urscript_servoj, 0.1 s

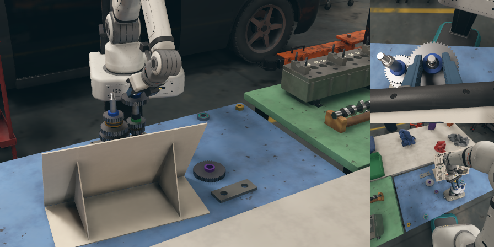R joints -8 34 103 -13 89 -12, 441 1 218, -67 -32 -67, -44 90 0, 30. Torso joints 493. Base. Camera 1887 -135 902, -86 18 -48, 19 98 2
servoj([-0.1369, 0.5943, 1.7973, -0.2303, 1.5611, -0.2166])
rq_move(185)
set_torso([0.493])
set_base([0.000, 0.000, 0.0000])

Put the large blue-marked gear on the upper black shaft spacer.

servoj([-0.1372, 0.6410, 1.8070, -0.2310, 1.5078, -0.2040])
rq_move(217)
